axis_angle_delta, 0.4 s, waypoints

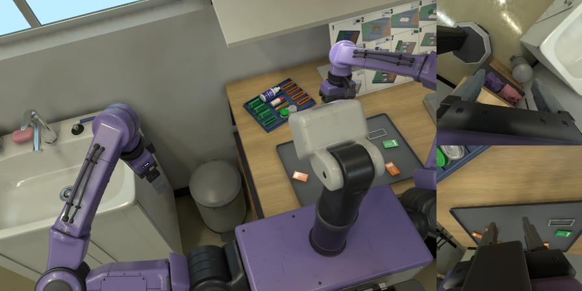R 501 -240 886, -26 15 -95, 5 -98 -17, 51. L 340 340 1081, 1 0 -100, 86 50 0, 93. Base. Camera -155 168 1827, 58 -2 -82, -23 -96 -14

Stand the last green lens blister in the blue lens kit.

right position: -6.8 -11.0 0.0; rotation: -0.15 0.98 -0.16 30.8; gripper: 5.4
left position: 0.0 0.0 0.0
base: 0.0 0.0 0.0
